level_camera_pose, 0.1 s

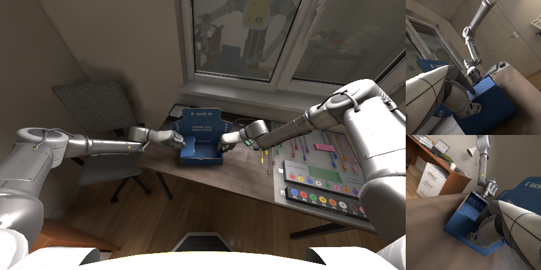R 108 658 453, -28 96 0, -96 -28 1, 0, tips 17 43 133, 17 63 135, 7 48 68, -11 47 60. L -120 621 456, 64 77 0, -77 64 0, 13, tips 15 -30 135, 16 -72 136, 7 -47 81, -11 -44 71. Base. Head 0 49. Camera 706, 0 75 66, 100 0 0
R527664363472596500404472501000t500500500i500500500m500500500r500500500 L470655364564577500423564500013t500500500i500500500m500500500r500500500 B500500500 E500500

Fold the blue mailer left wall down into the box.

R527665363472596500404472501001t501519492i504482493 L472658364552586500414552500013i500499500
